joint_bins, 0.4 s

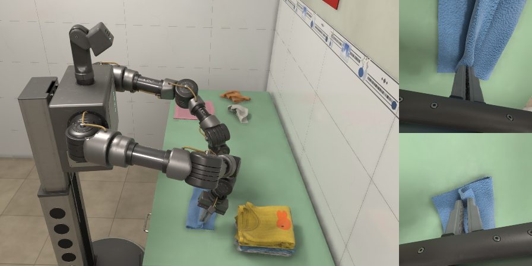R joints 87 25 -119 87 -65 19 74, 466 -216 817, -34 8 -94, -91 20 35, 8. L joints 86 -13 -120 57 -68 22 -119, 512 -18 817, -19 4 -98, -96 20 20, 3. Torso joints 753. Base. Camera 283 -1192 1838, 13 84 -53, 99 -14 3

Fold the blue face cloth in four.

135 141 137 178 126 99 163 12 136 148 148 188 125 98 163 0 128 128 128 128
